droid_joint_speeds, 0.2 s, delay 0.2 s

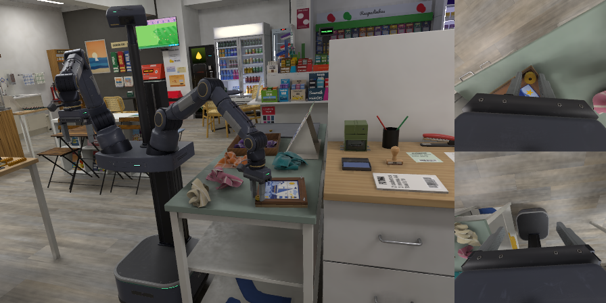R joints -47 35 -18 83 -7 74 34, 445 5 306, 0 0 -100, 0 -100 0, 110. L joints 62 46 -2 63 -9 54 -91, 308 698 44, 0 -1 -100, -53 -85 0, 34. Torso joints 557. Base. Camera 1419 985 576, -90 -33 -28, -32 95 -8

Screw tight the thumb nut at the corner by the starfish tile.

[0.00, 0.00, 0.00, 0.00, 0.00, 0.00, 0.00, 0.00, -0.19, 0.01, -0.39, 0.02, 0.40, -0.01, 1.73, 0.69, 0.000, 0.000, 0.000, 0.00]
